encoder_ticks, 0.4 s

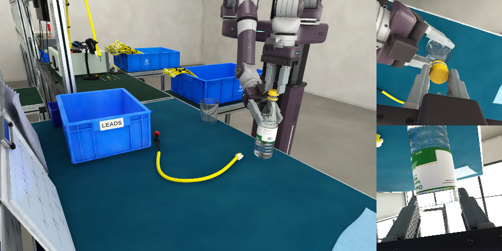R joints -54 78 29 48 157 37 -169, 386 356 131, 30 82 -49, -94 34 0, 58. L joints 27 38 16 108 0 17 159, 384 357 231, 1 0 -100, -10 100 0, 30. Torso joints 872. Camera 1021 817 425, -53 -75 -40, -83 56 3
1430,2931,2375,2599,3831,2467,124,58,2358,2485,2231,3279,2044,2240,3852,30,872

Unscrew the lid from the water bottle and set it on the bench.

1429,2931,2375,2600,3829,2467,127,45,2359,2475,2227,3283,2043,2250,3863,0,872
